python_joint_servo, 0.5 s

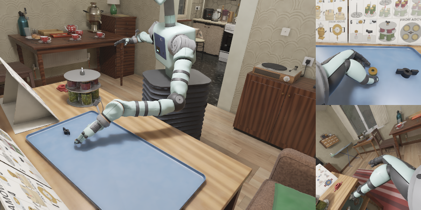R joints -48 28 53 138 109 -39 59, 274 -445 223, 72 63 -29, 63 -77 -11, 81, tips 13 -10 103, 18 89 104, 3 90 105. L joints 25 42 -3 80 35 -51 96, 627 448 22, 56 -37 -74, -55 -84 1, 24, tips 13 -13 104, 13 -64 105, 5 -37 63. Torso joints 193. Base. Camera 617 1276 607, -34 -82 -45, -94 34 8
right.servo_j([-0.846, 0.492, 0.917, 2.416, 1.894, -0.677, 1.029])
right.gripper.move(0.081)
right.move_thumb(0.013, -0.010, 0.103)
right.move_index(0.018, 0.089, 0.104)
right.move_middle(0.003, 0.090, 0.105)
left.servo_j([0.440, 0.734, -0.045, 1.389, 0.603, -0.888, 1.670])
left.gripper.move(0.024)
left.move_thumb(0.013, -0.013, 0.104)
left.move_index(0.013, -0.064, 0.105)
left.move_middle(0.005, -0.037, 0.063)
torso.move(0.193)
base.move(0.000, 0.000, 0.000)

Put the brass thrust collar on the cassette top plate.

right.servo_j([-0.846, 0.495, 0.916, 2.416, 1.889, -0.676, 1.034])
left.servo_j([0.458, 0.716, -0.056, 1.349, 0.580, -0.860, 1.660])
left.gripper.move(0.022)
left.move_thumb(0.012, -0.015, 0.105)
left.move_index(0.012, -0.064, 0.106)
left.move_middle(0.005, -0.036, 0.063)
